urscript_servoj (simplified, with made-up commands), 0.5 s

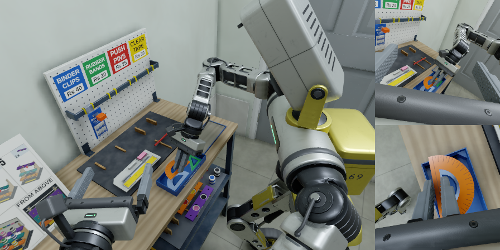R joints 86 42 -90 128 -111 63 34, 388 -33 86, 30 42 -86, 82 -57 0, 11. L joints 54 45 -6 88 -50 88 -35, 448 222 363, 5 -100 -7, -99 -6 11, 110. Torso joints 330. Base. Camera 265 491 712, 12 -76 -63, -99 -11 -5
right: servoj([1.4994, 0.7325, -1.5674, 2.2255, -1.9390, 1.1061, 0.5985])
right: rq_move(229)
left: servoj([0.9357, 0.7772, -0.1032, 1.5393, -0.8766, 1.5352, -0.6169])
left: rq_move(0)
set_torso([0.330])
set_base([0.000, 0.000, 0.0000])

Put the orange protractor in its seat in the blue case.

right: servoj([1.4937, 0.7087, -1.5665, 2.2422, -1.9038, 1.0874, 0.5106])
right: rq_move(235)
